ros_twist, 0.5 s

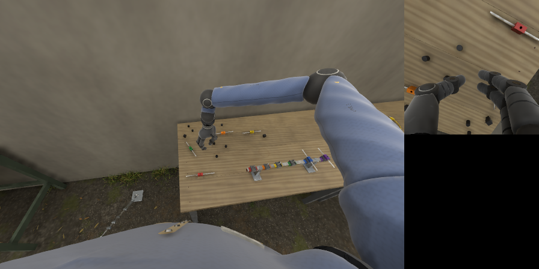R 662 60 93, 0 -1 -100, -61 79 -1, 26, tips 0 -25 177, 15 23 178, -15 23 178. Base. Camera 135 8 833, 63 10 -77, 16 -99 0

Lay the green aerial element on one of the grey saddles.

twist: {linear: {x: 0.007, y: 0.211, z: -0.033}, angular: {x: 0.00, y: 0.00, z: 0.09}}
gripper: {position: 0.026}
thumb: {thumb_x: 0.000, thumb_y: 0.000, thumb_z: 0.000}
index: {index_x: 0.000, index_y: 0.000, index_z: 0.000}
middle: {middle_x: 0.000, middle_y: 0.000, middle_z: 0.000}
cmd_vel: {linear: {x: 0.000, y: 0.000}, angular: {z: 0.000}}
